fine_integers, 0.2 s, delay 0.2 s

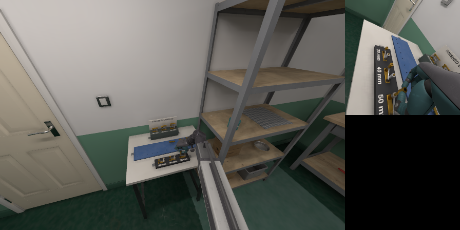R 635 168 72, 1 -1 -100, 33 94 0, 0, tips 18 36 104, 19 58 104, 7 33 77, -8 30 69, -17 31 61. Base. Camera 43 180 783, 84 8 -53, 9 -100 0
63548,16792,7169,5235,30913,-90,0,1782,3624,10351,1934,5817,10381,674,3314,7672,-820,2950,6906,-1708,3088,6091,0,0,0

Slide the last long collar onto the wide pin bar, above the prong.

63567,16840,5080,5240,30902,-85,17,1805,3772,10195,1994,5483,10213,665,3253,7702,-839,2958,6781,-1646,3096,6138,3,3,1
